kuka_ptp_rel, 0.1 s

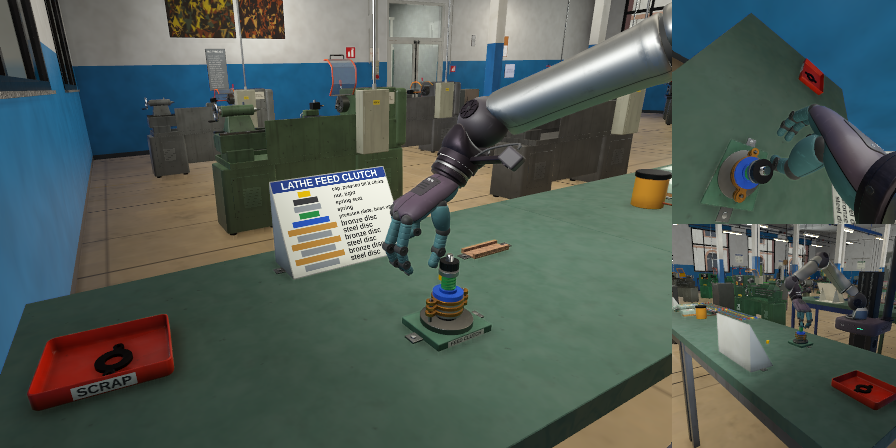R joints 59 44 58 92 0 59 -87, 518 -45 121, 0 0 -100, 23 97 0, 32, tips 16 23 124, 24 70 125, 6 71 125, -10 41 58, -22 41 53. Torso joints 681. Base. Camera 73 385 395, 80 -50 -32, -54 -84 -3

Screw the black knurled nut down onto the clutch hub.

PTP_REL {A1 1.50, A2 -0.17, A3 0.17, A4 0.32, A5 0.07, A6 0.67, A7 -1.02}
GRIP(34.4)
SET_middle({middle_x 1.0, middle_y 0.8, middle_z -0.2})
SET_little({little_x 0.4, little_y -0.8, little_z 2.1})
